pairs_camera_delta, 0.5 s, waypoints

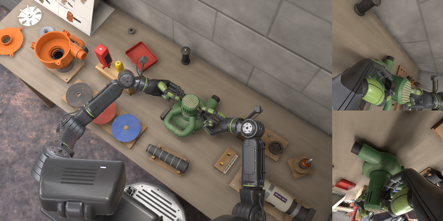R 143 4 1295, -79 -55 26, -10 54 84, 16, tips 16 31 124, 24 61 125, 6 63 125, -10 40 61, -21 40 55. L 55 -55 1322, 79 56 -26, -47 28 -84, 15, tips 15 -31 124, 24 -61 125, 5 -61 125, -10 -40 62, -21 -39 56. Base. Camera 1363, -5 -35 -93

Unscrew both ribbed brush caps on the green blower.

R: position x=+1 y=+1 z=-1 rotation rx=+45.3 ry=+31.5 rz=-15.1 grip=-15 thumb thumb_x=+0 thumb_y=+19 thumb_z=-7 index index_x=-2 index_y=-8 index_z=-3 middle middle_x=+0 middle_y=-11 middle_z=-4 ring ring_x=+0 ring_y=+1 ring_z=-4 little little_x=+0 little_y=+1 little_z=-4 | L: position x=+0 y=+0 z=+1 rotation rx=-45.2 ry=-32.4 rz=+14.5 grip=-14 thumb thumb_x=+1 thumb_y=-13 thumb_z=-4 index index_x=-1 index_y=+7 index_z=-2 middle middle_x=+0 middle_y=+6 middle_z=-2 ring ring_x=+0 ring_y=+0 ring_z=-4 little little_x=+0 little_y=-1 little_z=-4 | base forward=+0 left=+0 turn_left=+0.0
